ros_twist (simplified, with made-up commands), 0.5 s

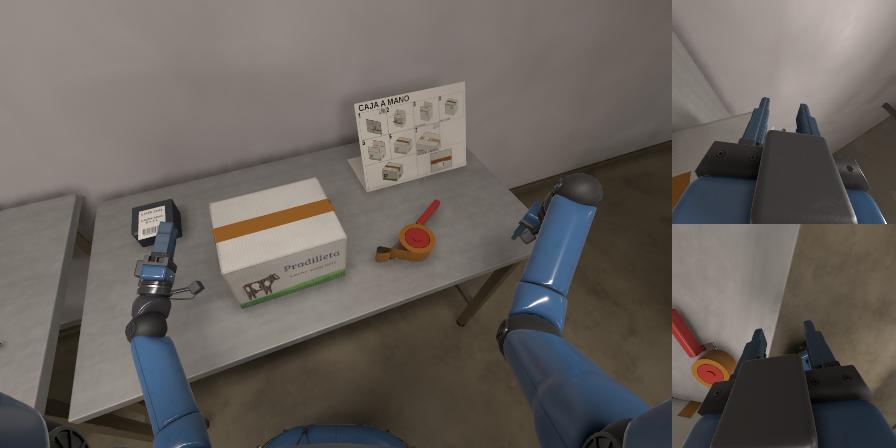R 578 -502 148, 16 -10 -98, -70 -71 -4, 55. L 556 398 223, 95 -2 32, -32 -27 91, 40. Base. Head 0 52. Camera 106 0 816, 62 0 -78, 0 -100 0

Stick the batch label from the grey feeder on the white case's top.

right_twist: {linear: {x: 0.010, y: 0.302, z: 0.057}, angular: {x: -0.02, y: -0.24, z: 1.04}}
right_gripper: {position: 0.055}
left_twist: {linear: {x: 0.065, y: 0.192, z: -0.233}, angular: {x: -0.51, y: 0.42, z: 0.52}}
left_gripper: {position: 0.040}
cmd_vel: {linear: {x: 0.000, y: 0.000}, angular: {z: 0.002}}
head: {pan: 0.00, tilt: 0.00}
